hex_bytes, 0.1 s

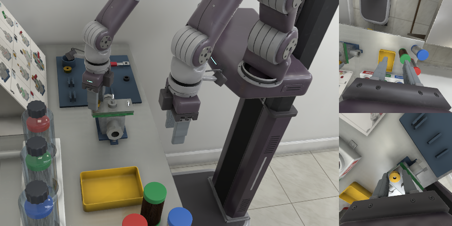R -118 738 875, 0 100 0, 26 0 97, 37. L 97 586 622, 1 100 0, 27 0 -96, 43. Base. Camera 1698, 9 65 76, 99 -14 0

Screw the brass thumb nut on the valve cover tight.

7FD8057F28027F35339A78008008008008008008AF800800800
